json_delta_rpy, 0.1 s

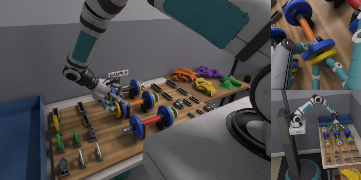R 593 108 134, 0 -64 -77, 0 77 -64, 49, tips 0 -32 147, 113 -37 129, 19 27 147, -19 26 147, -113 -36 129. Base. Camera -9 324 561, 76 -41 -50, -46 -89 1

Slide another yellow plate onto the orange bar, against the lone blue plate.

{"arm": {"position": {"x": 0.0, "y": -4.6, "z": -0.5}, "grip": 0.30}}
